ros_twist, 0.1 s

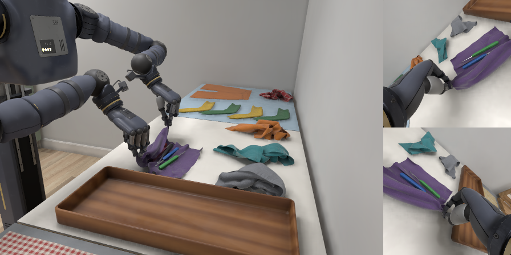R 443 -88 55, 4 0 -100, 100 -6 4, 0, tips 16 40 123, 17 54 124, 7 45 63, -10 43 56, -22 42 51. L 452 137 78, 4 0 -100, -100 9 -4, 0, tips 15 -40 126, 16 -52 126, 6 -45 63, -10 -43 56, -22 -42 51. Base. Camera 781 -744 401, -25 91 -34, 96 28 4

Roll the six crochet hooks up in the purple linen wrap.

right_twist: {linear: {x: 0.017, y: -0.011, z: 0.020}, angular: {x: 0.00, y: 0.00, z: 0.00}}
right_gripper: {position: 0.000}
right_thumb: {thumb_x: 0.000, thumb_y: 0.000, thumb_z: 0.000}
right_index: {index_x: 0.000, index_y: 0.000, index_z: 0.000}
right_middle: {middle_x: 0.000, middle_y: 0.000, middle_z: 0.000}
right_ring: {ring_x: 0.000, ring_y: 0.000, ring_z: 0.000}
right_little: {little_x: 0.000, little_y: 0.000, little_z: 0.000}
left_twist: {linear: {x: 0.028, y: -0.007, z: 0.020}, angular: {x: 0.00, y: 0.00, z: 0.09}}
left_gripper: {position: 0.000}
left_thumb: {thumb_x: 0.000, thumb_y: 0.000, thumb_z: 0.000}
left_index: {index_x: 0.000, index_y: 0.000, index_z: 0.000}
left_middle: {middle_x: 0.000, middle_y: 0.000, middle_z: 0.000}
left_ring: {ring_x: 0.000, ring_y: 0.000, ring_z: 0.000}
left_little: {little_x: 0.000, little_y: 0.000, little_z: 0.000}
cmd_vel: {linear: {x: 0.000, y: 0.000}, angular: {z: 0.00}}
